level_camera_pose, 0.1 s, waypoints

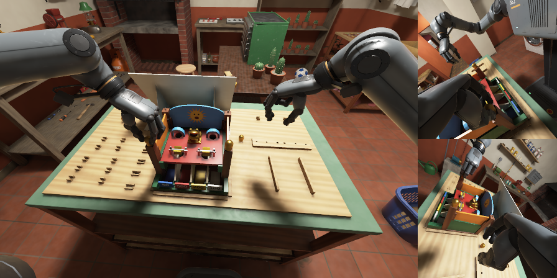R 207 293 371, 0 100 0, -83 0 56, 30, tips 17 24 124, 26 70 125, 6 70 124, -13 40 67. L -173 321 315, -2 100 -8, -100 -1 8, 13, tips 17 -30 123, 25 -59 125, 6 -60 124, -14 -43 56. Base. Head 3 46. Camera 540, 0 72 70, 100 0 0
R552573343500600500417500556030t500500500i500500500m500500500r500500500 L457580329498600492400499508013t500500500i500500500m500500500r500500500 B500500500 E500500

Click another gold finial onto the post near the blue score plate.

R548576352499600500422500563035t500498500i500502500m500502500 L457580329498600493400498508013t500501500i500499500m500499500r500501500
